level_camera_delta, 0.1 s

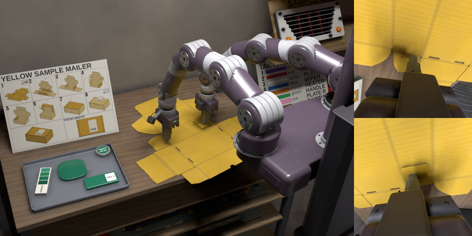R 153 1178 1567, 0 100 0, -60 0 80, 0. L -6 1170 1444, 1 100 0, 61 0 -80, 0. Base. Camera 2050, 2 60 80, 100 -3 0

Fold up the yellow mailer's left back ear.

R501506499500500500500 L455504466499500500500
